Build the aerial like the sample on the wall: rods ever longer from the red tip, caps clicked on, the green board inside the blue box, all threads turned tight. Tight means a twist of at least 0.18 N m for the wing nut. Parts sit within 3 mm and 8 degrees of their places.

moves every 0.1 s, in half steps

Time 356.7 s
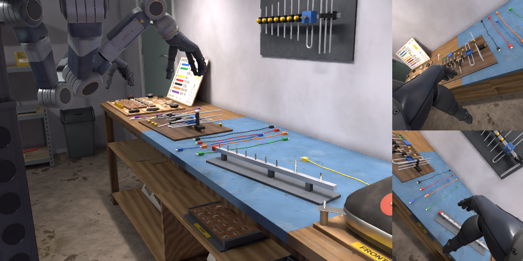C515 R488534565500600500574500567096t515488623i521606624m504606625r487607622l472604602e413532543 L418552660500600500426500433096t515512623i521394624m504394625r487393622l472396602e373552592

R500500498 L500498498
Lm500502500
Li498500500m500519499r500511501l500502501
R499498496 Li496500500m500544485r500542494l502524507
Li495500500m501555462r502563467l506554496
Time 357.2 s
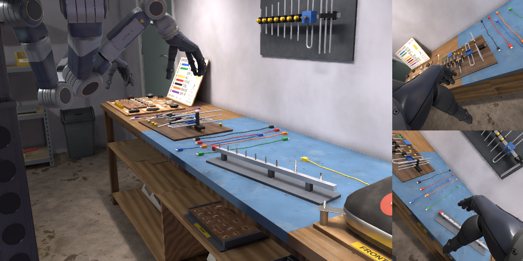C515 R488534565500600500574500567096t515488623i521606624m504606625r487607622l472604602e413532543 L418552660500600500426500433086t515512623i518395624m504428617r487423620l473411608e373551593

Lm502541456r503551448l507561468
Li498500500m502518469l505539455
Lm501504487l501511465
Lm500501494l500500486
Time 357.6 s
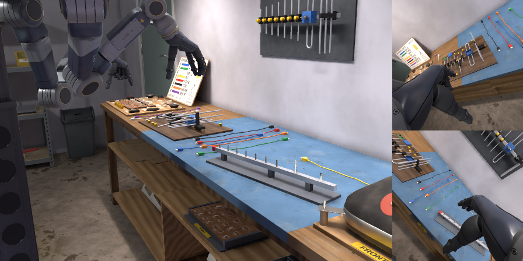C515 R488534565500600500574500567096t515488623i521606624m504606625r487607622l472604602e413532543 L418552660500600500426500433071t515512623i516395624m506456578r490461571l478462564e373551593

Lt500499500i500501500m500500495r500499495l500499493
R505500479500502500500 Lt500491501i500509501m500500497
R513498453500506500500 Lt500487501i500511501
R522496425500508500500 Lt500485501i500515501
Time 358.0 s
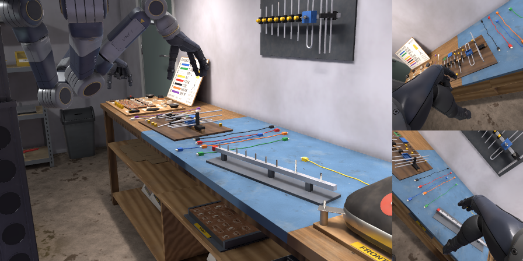C515 R490534559500600500576500565096t515488623i521606624m504606625r487607622l472604602e414532543 L418552660500600500426500433056t515502624i516405625m506456575r490460566l478461559e373551593

R529494404500510500500 Lt500487500i500514500
R533494391500512500500e558492521 Lt500487500i500513500
R535494389500514500500e565474536 Lt500486500i500512500
R533494391500514500500e573448553 Lt500493500i500505500m500500499
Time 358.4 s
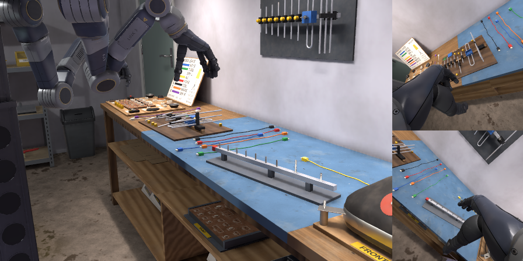C515 R497532536500600500582500557096t515488623i521606624m504606625r487607622l472604602e426530548 L418552660500600500426500433031t515485624i516422625m506456575r490460566l478461559e373551593

R531496392500512500500e590430556 Lt501481497i501519497m500500497r500500497l501499498
R531496392500512500500e609420545 Lt500498500i500503500m501500500r500500499l501500500
R533494389498512500500e626416526 Lt500502500m500500501l500500501
R533494389498512500500e635414507 Lt499505501i499494501r500500501
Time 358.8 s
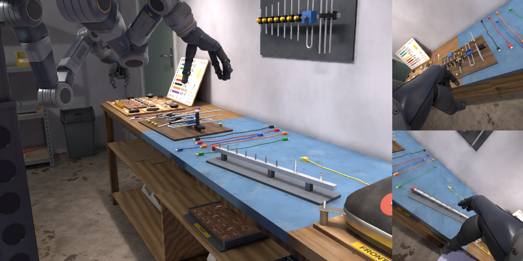C515 R504531513500600500587500549096t515488623i521606624m504606625r487607622l472604602e450513558 L418552660500600500426500433024t515481624i516426625m506456574r490460565l479461559e373551593

R533496389498514500500e635412482 Lr500500501
R533494389498514500500e631412461
R533494391498512500500e621412446
R529494402500510500500e600418441
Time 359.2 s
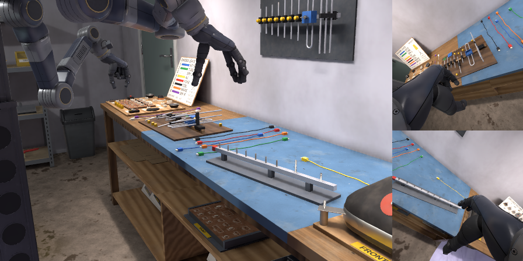C515 R512530490499600501591500541096t515488623i521606624m504606625r487607622l472604602e479494550 L418552660500600500426500433025t515481624i515426625m506456574r490460566l478461560e373552593

R522494420500510498500e570428446
R512496447e539450467
R504498477498502500500e514478486
R499498496
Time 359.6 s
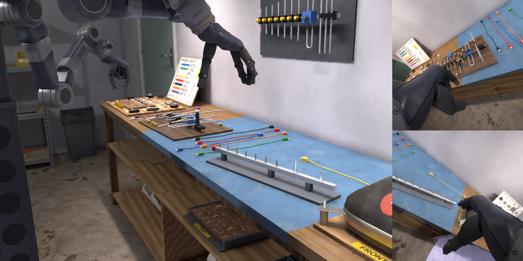C515 R515530481499600500593500538096t515488623i521606624m504606625r487607622l472604602e490483541 L418552660500600500426500433025t515481624i515426625m506456574r490460566l478461560e373552593

hold
hold
hold
L497498496
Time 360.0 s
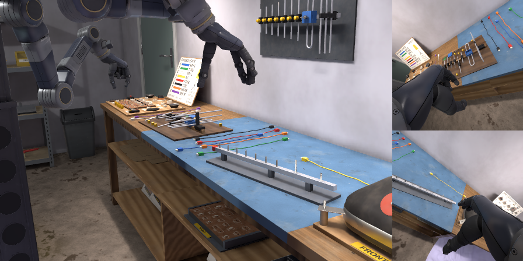C515 R514530481500600500593500538096t515488623i521606624m504606625r487607622l472604602e490483541 L418552660500600500426500433025t515481624i515426625m506456574r490460566l478461560e373551592

L497498496
R496498499 L497498496
hold
hold
hold
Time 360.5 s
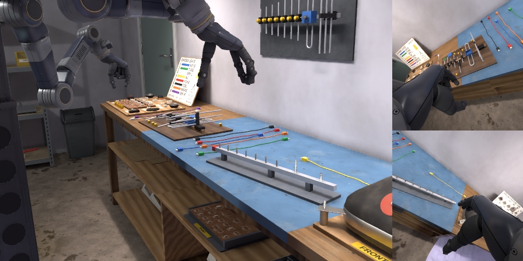C515 R514530481500600500593500538096t515488623i521606624m504606625r487607622l472604602e490483541 L418552660500600500426500433025t515481624i515426625m506456574r490460566l478461560e373551592

B501500497
B503502490
R500500498 B507504481
B511505471
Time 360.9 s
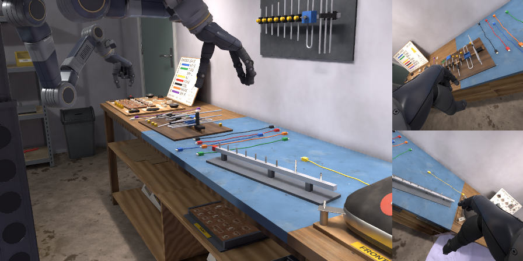C515 R513530477500600500594500534096t515488623i521606624m504606625r487607622l472604602e491483540 L424552660500600500423500436025t515481624i515426625m506456574r490460566l478461560e376551594

B514506462
B517508453
B520509446
B522510439
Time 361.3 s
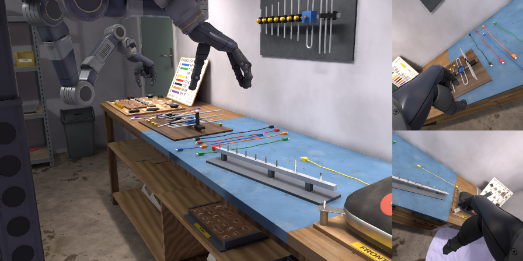C515 R510530467500600500598500519096t515488623i521606624m504606625r487607622l472604602e496483532 L449552660500600500414500448025t515481624i515426625m506456574r490460566l478461560e390551602

B524511433
B526511427
B528511424
B529512422
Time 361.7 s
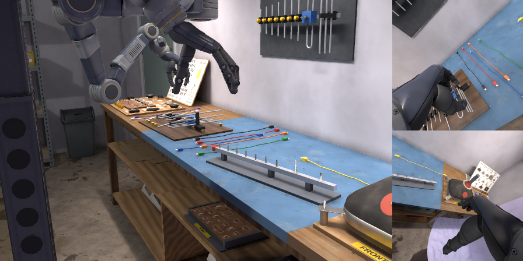C515 R501530451500600500600500497096t515488623i521606624m504606625r487607622l472604602e502483518 L485552653500600500405500469025t515481624i515426625m506456574r490460566l478461560e413551609

B529513420
B529513419
B529512420
B528512423
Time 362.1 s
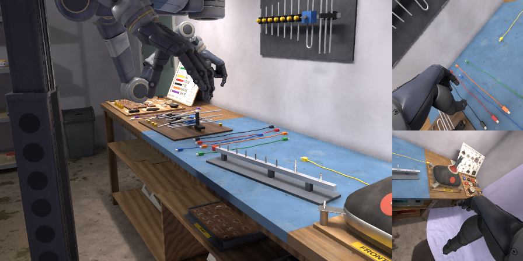C515 R488530437500600500596500473096t515488623i521606624m504606625r487607622l472604602e505483501 L521552637500600500400500493025t515481624i515426625m506456574r490460566l478461560e441551611

B527511426
B525511431
B523510436
B520509443
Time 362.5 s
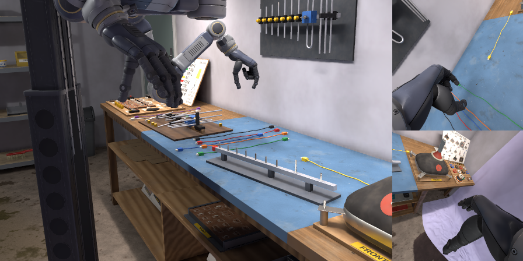C515 R474530427500600500589500454096t515488623i521606624m504606625r487607622l472604602e505483486 L548552616500600500401500513025t515481624i515426625m506456574r490460566l478461560e465551608

B518508450
B515507458
B512506467
B508504477
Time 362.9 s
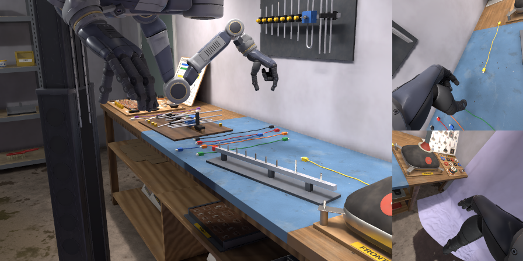C515 R466530423500600500583500444096t515488623i521606624m504606625r487607622l472604602e503483477 L561552602500600500403500525025t515481624i515426625m506456574r490460566l478461560e479551603

B505502486
hold
hold
hold
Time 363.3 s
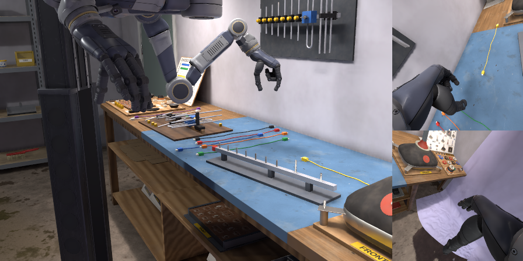C515 R464530423500600500582500442096t515488623i521606624m504606625r487607622l472604602e502483476 L563552600500600500404500526025t515481624i515426625m506456574r490460566l478461560e482552602

hold
hold
hold
hold
hold
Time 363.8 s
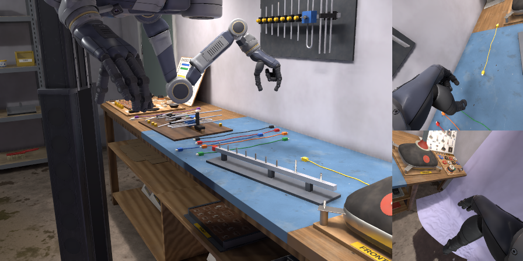C515 R464530423500600500582500442096t515488623i521606624m504606625r487607622l472604602e502483476 L563552600500600500404500526025t515481624i515426625m506456574r490460566l478461560e482551602

R496502501 L498500500
R498512500e500512502 L498512500e502512500
R498526500e501528504 L498528500e502530500
R500540502e501542504 L498542500e500542500
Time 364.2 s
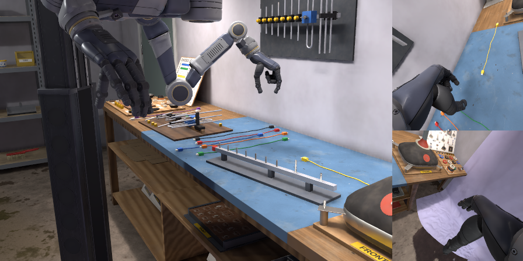C515 R464533423500600500582500442096t515488623i521606624m504606625r487607622l472604602e502486476 L563555600500600500404500526025t515481624i515426625m506456574r490460566l478461560e482555602

R498550502e501548504 L498550502e496544499
R498550500e500548502 L498550502e496542499
R498542500e500544502 L498542500e498540500
R498538500e500540502 L498538500e502540502
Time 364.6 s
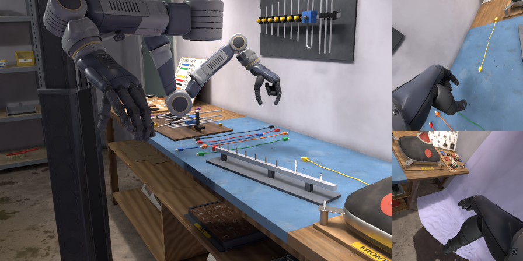C515 R464544423500600500582501442096t515488623i521606624m504606625r487607622l472604602e502496476 L563566600500600500404500526025t515481624i515426625m506456574r490460566l478461560e481564601

R498532500e500536502 L498532500e508540501
R498518500e500524502 L498518500e510528500
hold
hold
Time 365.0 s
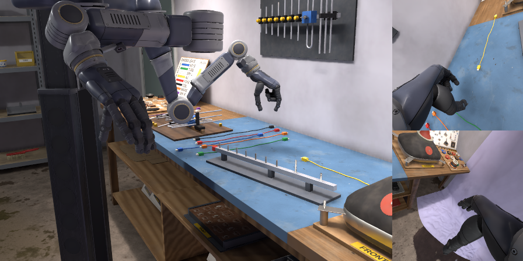C515 R465548423500600500582500442096t515488623i521606624m504606625r487607622l472604602e502501476 L563571600500600500404500526025t515481624i515426625m506456574r490460566l478461560e482570602

hold
hold
L497500505500498500500t500499500
L483500523498490500500t500495500i500504500
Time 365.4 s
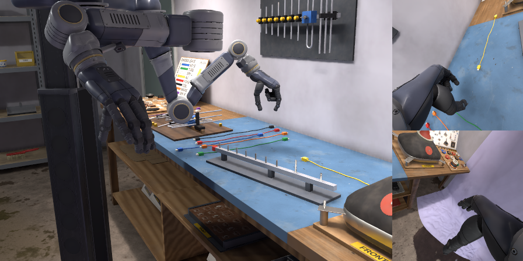C515 R464548423500600500582500442096t515488623i521606624m504606625r487607622l472604602e502501476 L563571601500600500403500526024t515481624i515426625m506456574r490460566l478461560e482570602

L467502548496480501500
R496498503 L452504568496472501500t500496500i500504500
L444504580496466499500t500496500i500504500
L443504584494464499500
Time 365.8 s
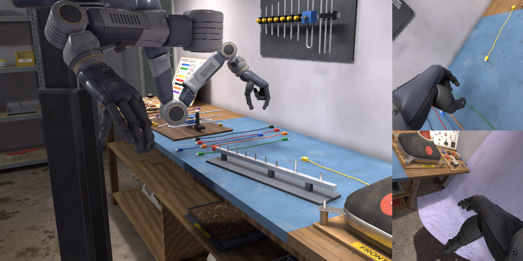C515 R464548423500600500582500442096t515488623i521606624m504606625r487607622l472604602e502501476 L554571614500600497400501506017t515476624i515430625m506456574r490460566l478461560e474572602

L443504586494464501500t500497500i500503500
L443504584496462501500t501484496i502516496m500500498r500500498l501500498
L441504584496462499500t500496499i500504499m500500499r499500500l501500500
L441504584496464499500t501486496i501513496m500500498r500500498l500500498
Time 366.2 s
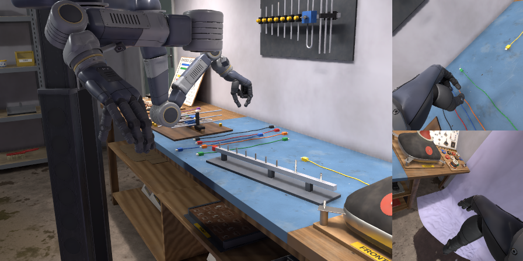C515 R464548423500600500582500442096t515488623i521606624m504606625r487607622l472604602e502501476 L541572632503600493402501478001t516465622i517441623m506456573r490460565l479461559e468573601

L441504584496464499500t499508502i498492502m500500501r500500501l500500501
L443504584496464499500
L443504584495464497500m500500502
L441506584495464497500
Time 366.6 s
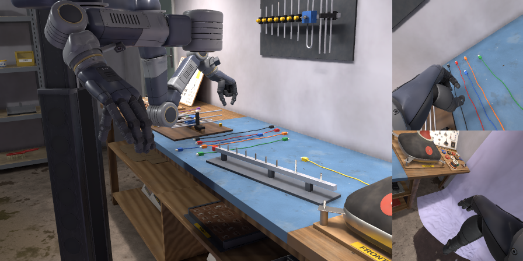C515 R464548423500600500582500442096t515488623i521606624m504606625r487607622l472604602e502501476 L529573650507599490412501453011t515471624i515434625m506456574r490460566l479461560e466573600

L441506584495462497500
L442504582497462496500
L442504582497464496500
L441504584497464496500
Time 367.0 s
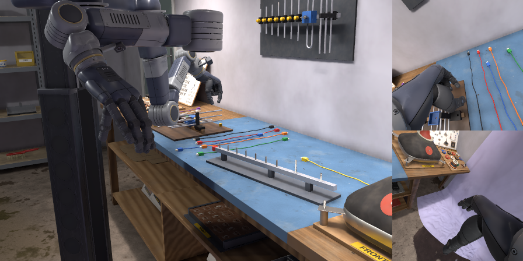C515 R464548423500600500582500442096t515488623i521606624m504606625r487607622l472604602e502501476 L516574668513599490429502430012t515473624i515434625m506456575r490460566l479461560e468573603

L441504584497464496500
L440504583497464496500
L440504583499462496500
L440504583499462496500
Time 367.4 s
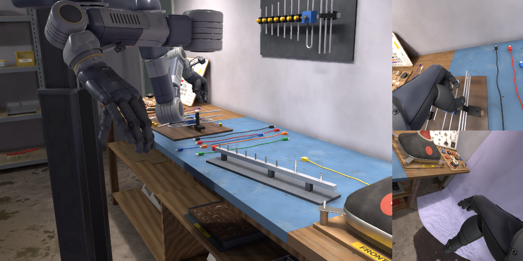C515 R464548423500600500582500442096t515488623i521606624m504606625r487607622l472604602e502501476 L504575687519598492451502413013t515473624i515434625m506456575r490460566l479461560e473572609

L440504581499464496500
L440504583499464496500
L440504583499462496500
L442504580501462494500
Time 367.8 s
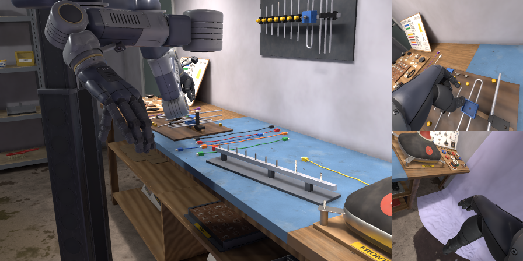C515 R464548423500600500582500442096t515488623i521606624m504606625r487607622l472604602e502501476 L491576705524597496477502403013t515473624i515434625m506456575r490460566l479461560e478568618

L442504580501464496500
L440504583501462496500
L442502582503462495500
L442502580503464495500
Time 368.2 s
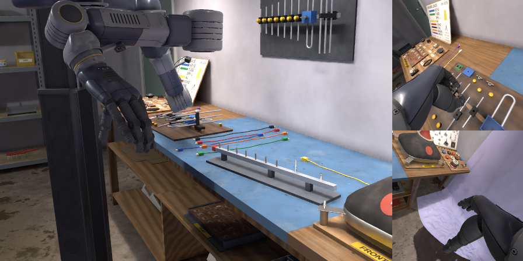C515 R464548423500600500582500442096t515488623i521606624m504606625r487607622l472604602e502501476 L479577723528596504505502400013t515473624i515434625m506456575r490460566l479461560e481563629

L442504580503462495500
L442504580503462495500
L444504580503464495500
L446512578503464495500
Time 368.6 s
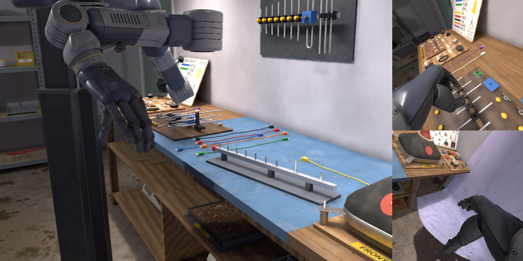C515 R464548423500600500582500442096t515488623i521606624m504606625r487607622l472604602e502501476 L467579741529595512532503405013t515473624i515434625m506456575r490460566l479461560e481556640

L451522571504466497500
L464532550504476499500
L478538530504486499500
L490528512
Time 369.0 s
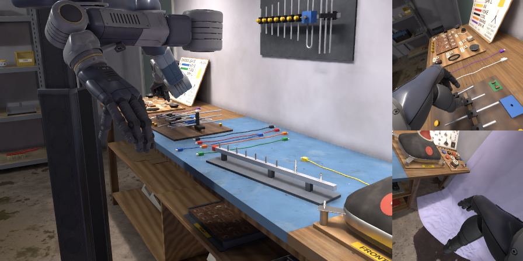C515 R464548423500600500582500442096t515488623i521606624m504606625r487607622l472604602e502501476 L459585753528594519548503412013t515473624i515434625m506456575r490460566l479461560e479552647

hold
L498500498500498500500
hold
hold
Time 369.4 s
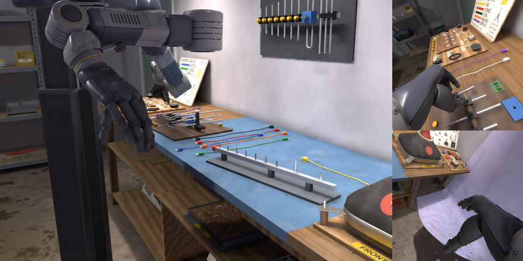C515 R464548423500600500582500442096t515488623i521606624m504606625r487607622l472604602e502501476 L458587754528594520550504413013t515473624i515434625m506456575r490460566l479461560e479552647

L504514497
L507528495500502500500
L507538493
L507540493
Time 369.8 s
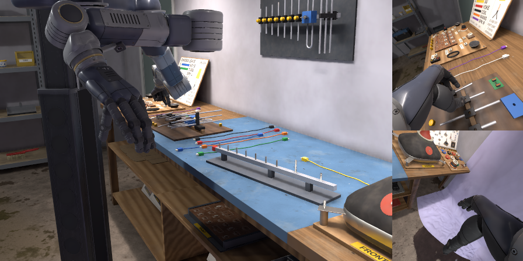C515 R464548423500600500582500442096t515488623i521606624m504606625r487607622l472604602e502501476 L460592753528594519549503413013t515473624i515434625m506456575r490460566l479461560e478554645

L505538495
L502530498
L498516498
L498504498502500500500
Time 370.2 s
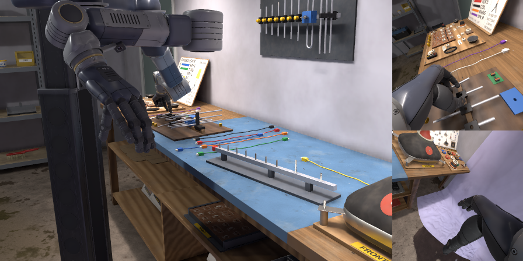C515 R464548423500600500582500442096t515488623i521606624m504606625r487607622l472604602e502501476 L461599752528594519549503413013t515473624i515434625m506456575r490460566l479461560e478555644

hold
hold
L498498500
L498500500
L496510501
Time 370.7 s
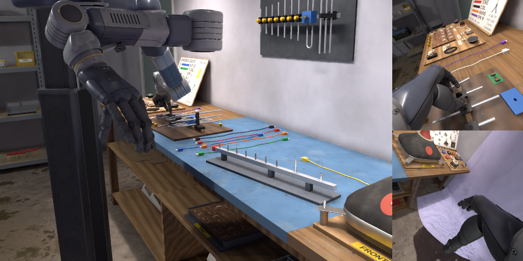C515 R464548423500600500582500442096t515488623i521606624m504606625r487607622l472604602e502501476 L461599753528594520549504413013t515473624i515434625m506456575r490460566l479461560e478555644

L494518503500502500500
L494518503
L494512503
L496510503
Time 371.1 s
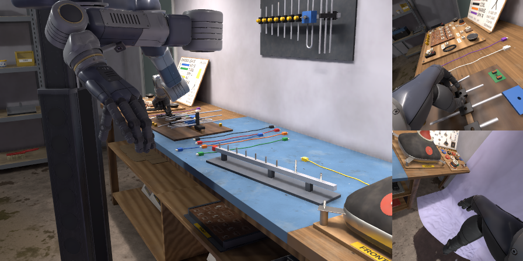C515 R464548423500600500582500442096t515488623i521606624m504606625r487607622l472604602e502501476 L460603753528594520548504412013t515473624i515434625m506456575r490460566l479461560e477555644

L496508503
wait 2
L498502500
hold
Lt500496500i500503500
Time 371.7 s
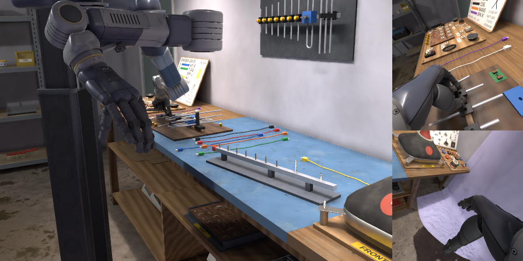C515 R464548423500600500582500442096t515488623i521606624m504606625r487607622l472604602e502501476 L460604754528594520548504412013t515473624i515434625m506456575r490460566l479461560e476555645

Lt500495500i500504500
Lt500495500
Lt500495500i501504500
Lt500495500i501504500
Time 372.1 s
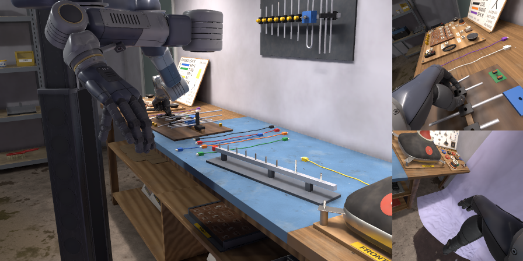C515 R464548423500600500582500442096t515488623i521606624m504606625r487607622l472604602e502501476 L460604754528594520548504412007t515469625i515437625m506456574r490460566l479461560e476555645

Lt499495500i500504500
Lt500496499i500502499
Lt500492497i501506498m500500498r500500498l500500498
Lt501488495i502510496m500500497r500500497l501500497
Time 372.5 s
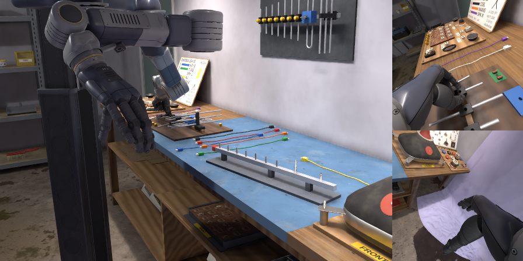C515 R464548423500600500582500442096t515488623i521606624m504606625r487607622l472604602e502501476 L460604754528594520548504412005t516468625i516439625m506456574r490460566l479461559e476555645

Lt500489496
L498498500t500489497i501511497m500500497r500500497l501499497
L498486500t500493498i501507498m500500497r500500497
L498470500t500494499i501506499m500500497l500500498
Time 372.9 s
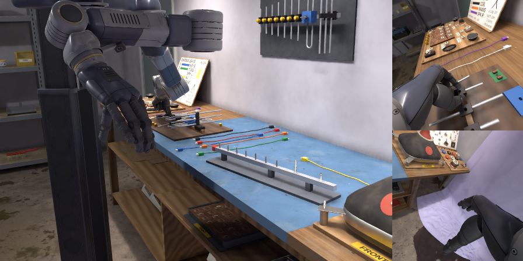C515 R464548423500600500582500442096t515488623i521606624m504606625r487607622l472604602e502501476 L460603754528594520548504412005t515467624i516439625m506456570r490460562l479460555e476555645

L498462498t500495499i500504499m500500497r500500497l500500498
L498466498m500500497r500499498l500499498
L498478498
Lt501495499i501505499
